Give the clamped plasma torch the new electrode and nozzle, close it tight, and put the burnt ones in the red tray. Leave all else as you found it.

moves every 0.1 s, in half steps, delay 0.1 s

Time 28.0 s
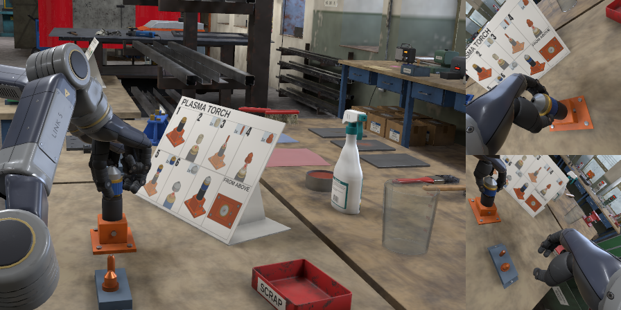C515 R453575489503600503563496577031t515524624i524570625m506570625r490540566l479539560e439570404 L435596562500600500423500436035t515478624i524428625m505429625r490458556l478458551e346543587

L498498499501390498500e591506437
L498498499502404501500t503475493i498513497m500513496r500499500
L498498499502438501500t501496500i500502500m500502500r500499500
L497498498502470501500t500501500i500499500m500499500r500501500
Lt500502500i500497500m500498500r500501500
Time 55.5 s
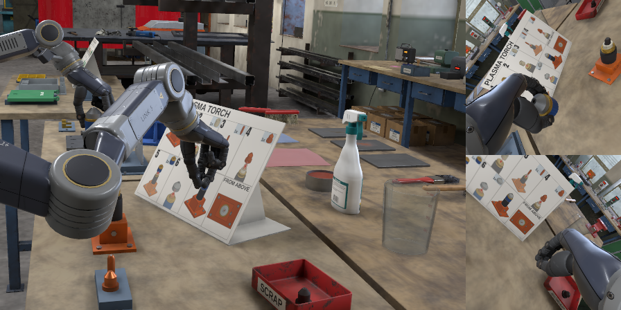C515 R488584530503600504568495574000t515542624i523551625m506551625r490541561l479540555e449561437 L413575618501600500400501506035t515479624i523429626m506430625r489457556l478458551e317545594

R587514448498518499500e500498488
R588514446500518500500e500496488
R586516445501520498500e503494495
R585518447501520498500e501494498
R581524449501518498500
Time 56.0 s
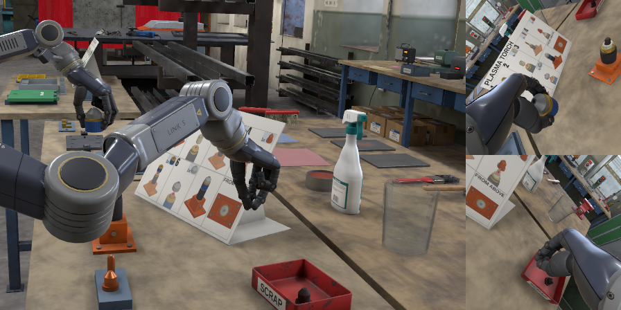C515 R510589518503600503579496562000t515542624i524550625m506551625r490541560l479540555e450561434 L413575618501600500400501506035t515479624i523429626m506430625r489457556l478458551e317545594

R574538454499514497500
R562550461498510499500
R543550473
R525542483501502498500
R510524492
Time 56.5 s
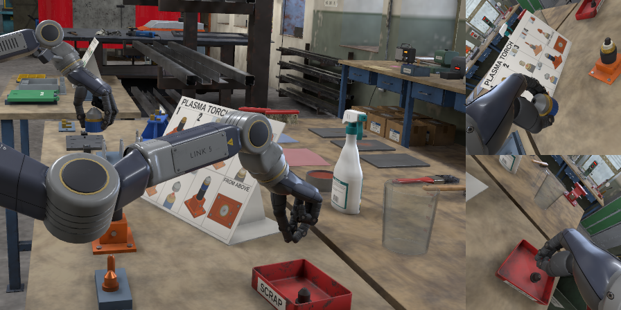C515 R528601507503600502584496554000t515542624i524550625m506551625r490541560l479540555e449562436 L413575618501600500400501506035t515479624i523429626m506430625r489457556l478458551e317545594

hold
hold
hold
hold
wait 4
R475490510500494500500t500502499i499499500m500500499r500500501l500500501
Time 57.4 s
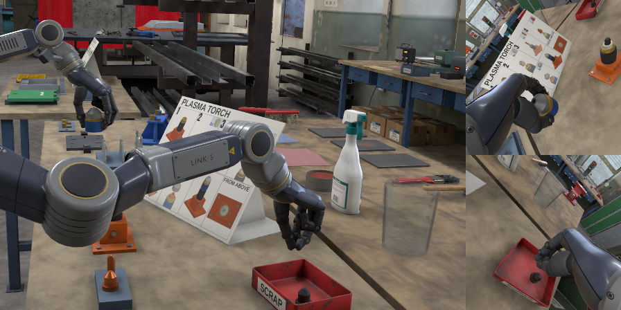C515 R528602507504600503584495554000t515542624i524550625m506551625r490541560l479540555e449563436 L413575618501600500400501506035t515479624i523429626m506430625r489457556l478458551e317545594

R451484526500490500500t500495499i501505500m500506500r500500502l500500502 Lt503460485i498523493m499519493
R432478538500484500500t500488500i501513501m500512501e499504490
R419474543500482500500t500486501i500510500m500513501r500500502l500500502e500504493
R412472546500480500500t500490501i499510500r500500502e498506499
R410472550500480500500l500500502e499504506
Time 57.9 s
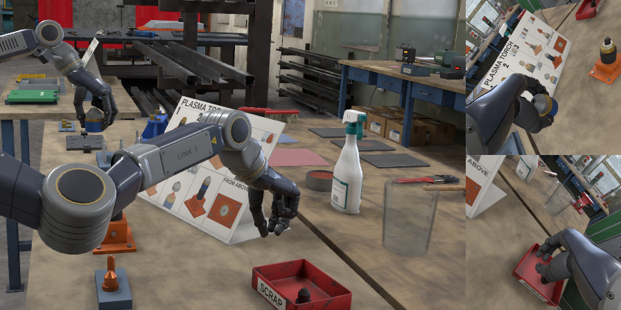C515 R512597516504600503577495564017t515530625i524561626m507564625r490541563l478540557e448565433 L413575618501600500400501506035t514479624i525429626m505430626r489457556l478458551e317545594

R413472549500480500500r500500502e501498513
R413472549499478502500e501496517
R414472547501478503500l500499501e502494520
R414472548502480501500r500499501e502492523 Lt506460485
R412474546500480500500l501499501
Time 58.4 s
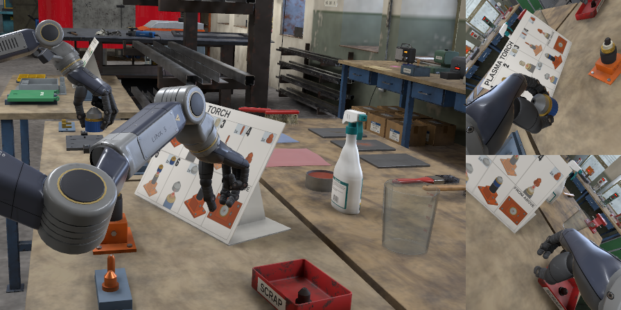C515 R489590530503600504563495577023t515528625i524565626m507566626r490541565l478539559e448564436 L413575618501600500400501506035t514479624i525429626m505430626r489457556l478458551e317545594

R412472546499480502500
R414472548499480502500
R414472548500480500500e501484540
R414472548500480500500e500482542
R414474548500480500500e497484546
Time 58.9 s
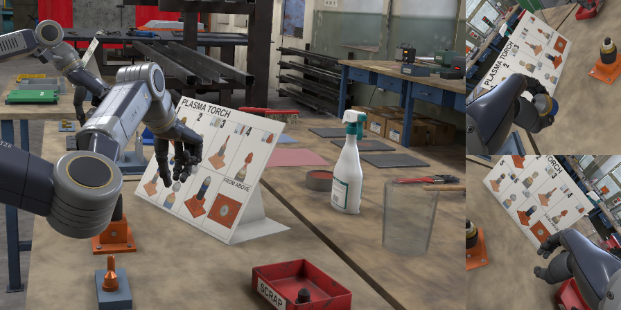C515 R465583544503600504547495588023t515528625i524565626m507566626r490540566l479539560e449561446 L413575618501600500400501506035t515479624i525429626m505430626r489457556l478458551e317545594

R414480547502482501500e495486546
R415486546502484501500
R418496545500488500500
R422504541500492500500
R437510534
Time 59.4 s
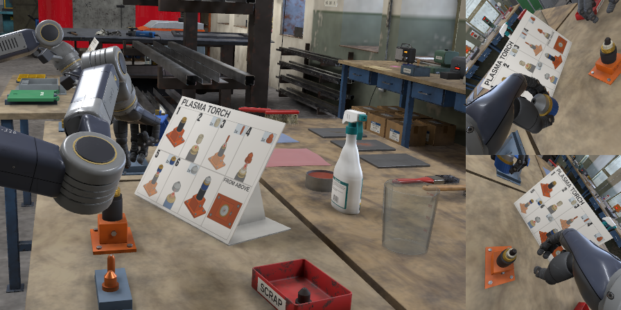C515 R444580556502600504535496594023t515528625i524565626m507566626r490540566l479539560e447559457 L412575618501600500400501506035t515479624i525429626m505430626r489457556l478458551e317545594

R455512524
R476506508
hold
R500500496
hold
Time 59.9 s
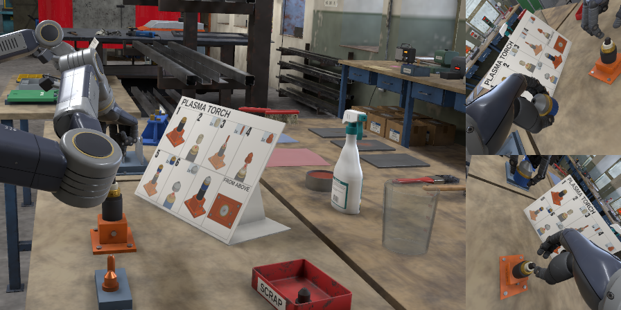C515 R434582562502600504533495594023t515528625i524565626m507566626r490540566l479539560e444559463 L412575618501600500400501506035t515479624i525429626m505430626r489457556l478458551e317545594

hold
hold
hold
R500498496
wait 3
R499518497e500506496
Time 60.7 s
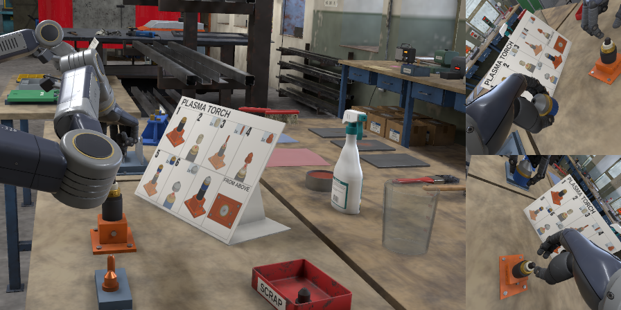C515 R434582562502600504533495594023t515528625i524565626m507566626r490540566l479539560e444560463 L412575618501600500400501506035t515479624i525429626m505430626r489457556l478458551e317545594

R500538496t500506500i500495500m500495500e498518492
R500544496t500507500i500494500e496524491
R499536497t500506500i500494500m500494500
R499520497t500506500i500494500m500494500
Rt500506500i500494500m500494500
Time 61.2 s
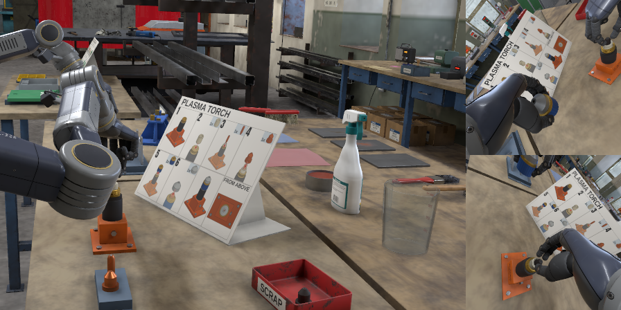C515 R435591562502600504533496594011t515534625i524559626m507560626r490540566l479539560e444564461 L413575618501600500400501506035t515479624i525429626m505430626r489457556l478458551e317545594

Rt500501499i500493499m500499499
Rt500505498i499497499m500498499
Rt501510497i499497499m499496498r500500499l500501499
R499492497t501512496i499498498m499495498r500500497l500500497
R500482496i499496498
